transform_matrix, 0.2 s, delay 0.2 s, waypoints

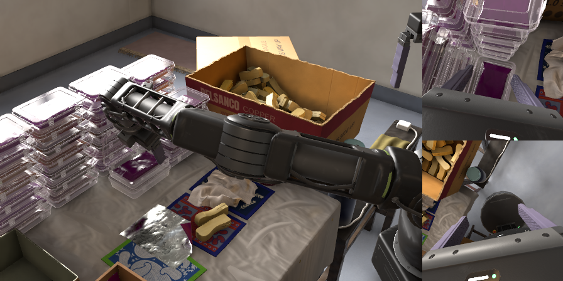R 387 57 334, 0 0 -100, 0 -100 0, 110. L 536 660 95, 48 -17 -86, -67 -71 -23, 85. Camera -467 648 816, 81 -12 -57, -14 -99 1
right matrix: 1.000 0.001 -0.001 0.387 0.001 -1.000 -0.001 0.057 -0.001 0.001 -1.000 0.334; gripper: 0.110
left matrix: 0.569 -0.669 0.478 0.536 -0.688 -0.706 -0.169 0.660 0.450 -0.232 -0.862 0.095; gripper: 0.085

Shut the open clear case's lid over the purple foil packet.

right matrix: 1.000 0.001 0.000 0.387 0.001 -1.000 0.000 0.057 0.000 0.000 -1.000 0.334
left matrix: 0.584 -0.667 0.462 0.531 -0.697 -0.704 -0.135 0.660 0.416 -0.243 -0.876 0.100
